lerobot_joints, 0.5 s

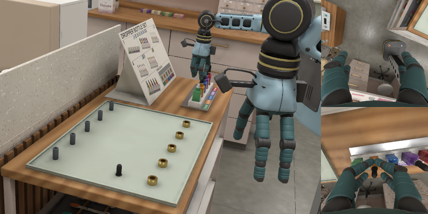R joints 89 113 -93 102 -90 87 -73, 283 -583 980, 0 0 -100, -46 -89 0, 0, tips 18 -7 131, 19 7 131, -19 22 131, -19 -23 131. L joints 160 86 -132 112 -75 114 -62, 358 403 1162, 0 0 -100, 0 -100 0, 112, tips 19 66 131, 19 -66 131, -19 -66 131, -19 66 131. Torso joints 730. Base. Camera 585 973 1459, -10 -92 -38, -99 6 10
{"right_j1.pos": 89.5, "right_j2.pos": 113.0, "right_j3.pos": -92.6, "right_j4.pos": 102.3, "right_j5.pos": -90.3, "right_j6.pos": 87.2, "right_j7.pos": -73.4, "right_grip.pos": 0, "right_thumb_x.pos": 18.4, "right_thumb_y.pos": -7.3, "right_thumb_z.pos": 130.7, "right_index_x.pos": 18.6, "right_index_y.pos": 7.1, "right_index_z.pos": 130.5, "right_middle_x.pos": -18.6, "right_middle_y.pos": 22.1, "right_middle_z.pos": 130.8, "right_ring_x.pos": -18.6, "right_ring_y.pos": -22.5, "right_ring_z.pos": 131.1, "left_j1.pos": 160.1, "left_j2.pos": 85.8, "left_j3.pos": -131.7, "left_j4.pos": 112.2, "left_j5.pos": -74.5, "left_j6.pos": 114.4, "left_j7.pos": -62.0, "left_grip.pos": 100, "left_thumb_x.pos": 18.6, "left_thumb_y.pos": 66.1, "left_thumb_z.pos": 131.0, "left_index_x.pos": 18.6, "left_index_y.pos": -66.1, "left_index_z.pos": 131.0, "left_middle_x.pos": -18.6, "left_middle_y.pos": -66.1, "left_middle_z.pos": 131.0, "left_ring_x.pos": -18.6, "left_ring_y.pos": 66.1, "left_ring_z.pos": 131.0, "t1.pos": 729.7, "forward.pos": 0.0, "left.pos": 0.0, "turn_left.pos": 0.0}

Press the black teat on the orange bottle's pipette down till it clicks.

{"right_j1.pos": 88.7, "right_j2.pos": 112.6, "right_j3.pos": -94.1, "right_j4.pos": 101.9, "right_j5.pos": -90.7, "right_j6.pos": 84.7, "right_j7.pos": -73.4, "right_grip.pos": 0, "right_thumb_x.pos": 18.6, "right_thumb_y.pos": -6.3, "right_thumb_z.pos": 130.3, "right_index_x.pos": 18.6, "right_index_y.pos": 6.0, "right_index_z.pos": 129.8, "right_middle_x.pos": -18.6, "right_middle_y.pos": 22.2, "right_middle_z.pos": 130.7, "right_ring_x.pos": -18.6, "right_ring_y.pos": -23.1, "right_ring_z.pos": 131.1, "left_j1.pos": 160.1, "left_j2.pos": 85.8, "left_j3.pos": -131.7, "left_j4.pos": 112.2, "left_j5.pos": -74.5, "left_j6.pos": 114.4, "left_j7.pos": -62.0, "left_grip.pos": 100, "left_thumb_x.pos": 18.6, "left_thumb_y.pos": 66.1, "left_thumb_z.pos": 131.0, "left_index_x.pos": 18.6, "left_index_y.pos": -66.1, "left_index_z.pos": 131.0, "left_middle_x.pos": -18.6, "left_middle_y.pos": -66.1, "left_middle_z.pos": 131.0, "left_ring_x.pos": -18.6, "left_ring_y.pos": 66.1, "left_ring_z.pos": 131.0, "t1.pos": 729.8, "forward.pos": 0.0, "left.pos": 0.0, "turn_left.pos": 0.0}
